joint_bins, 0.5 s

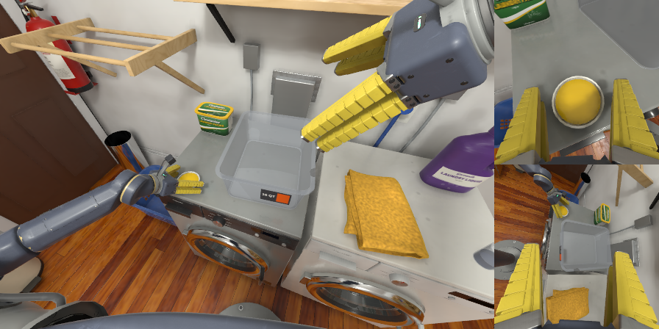R joints 96 32 -39 143 -124 122 -13, 373 -75 485, 45 52 -72, 89 -24 38, 110. L joints 15 58 -36 121 -155 48 8, 550 281 30, 67 -41 -61, -52 -85 0, 110. Camera 99 8 634, 67 7 -74, 10 -100 0

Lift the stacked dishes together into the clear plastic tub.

128 128 128 128 128 128 128 255 157 120 109 129 110 199 127 254
